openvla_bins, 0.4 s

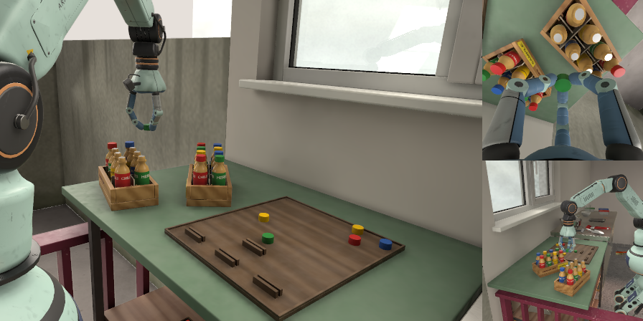R -254 -98 995, -4 96 28, -70 -23 68, 20, tips 0 -18 146, 17 9 146, -14 8 146. Base. Camera 382, 6 -96 -26

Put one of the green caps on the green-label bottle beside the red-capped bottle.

64 139 138 129 106 122 8 128 128 128 128 128 128 128 128 128 128 128 128
